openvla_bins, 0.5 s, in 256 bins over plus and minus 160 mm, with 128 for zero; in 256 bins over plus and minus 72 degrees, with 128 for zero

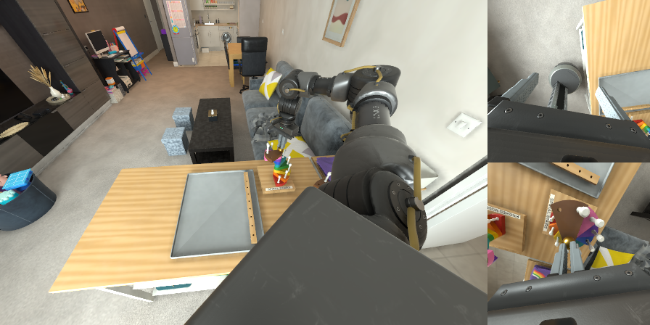R 184 -84 789, 0 71 71, -62 -55 56, 7. L -495 238 224, 0 71 71, 32 -67 67, 110. Base. Head -45 45. Camera 756, 0 -71 -71

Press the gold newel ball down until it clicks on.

127 135 135 128 128 128 20 128 128 128 128 128 128 255 128 128 128 128 128
